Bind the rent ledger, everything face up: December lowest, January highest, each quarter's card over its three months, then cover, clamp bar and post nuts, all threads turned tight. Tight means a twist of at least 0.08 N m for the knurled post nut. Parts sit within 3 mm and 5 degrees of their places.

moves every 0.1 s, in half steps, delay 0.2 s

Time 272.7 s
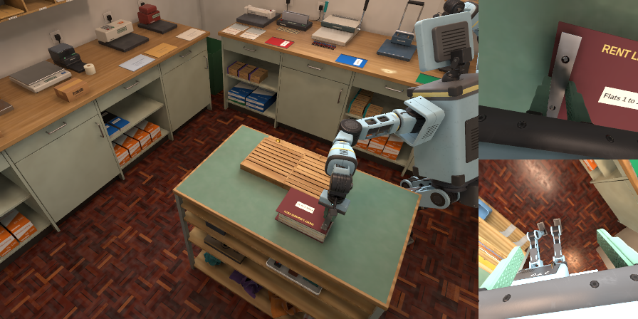C543 R770683668500600499589500545110e838665669 L599770451500600500415500553023e624713523

hold
L499504503
L498502501500500500510
L500500500500500500509
hold
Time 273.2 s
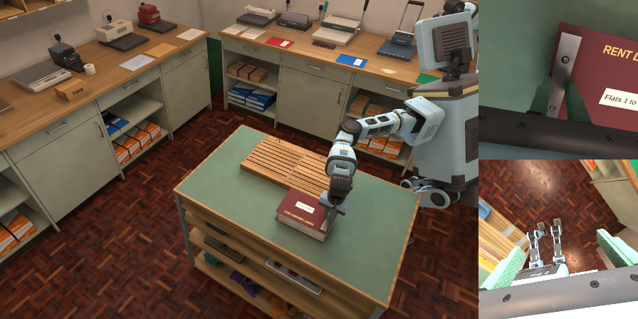C543 R770683668500600499589500545110e838665669 L599771450500600500415500553023e624713523

hold
L499498503
L499478503
L501456504
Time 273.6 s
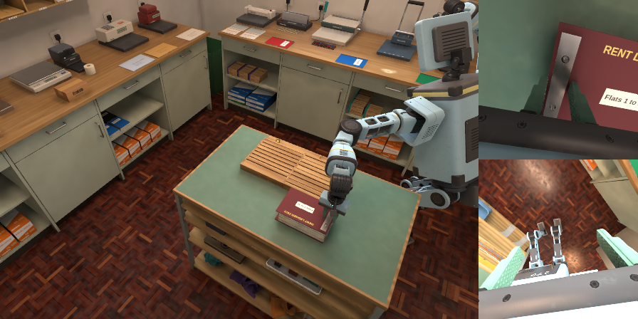C543 R770683668500600499589500545110e838665669 L599770450500600500415500553032e624713523

L506452521500498500500e493486526
L512460547500494500500e486488554
L518478575500494500500
L522494597500494500500
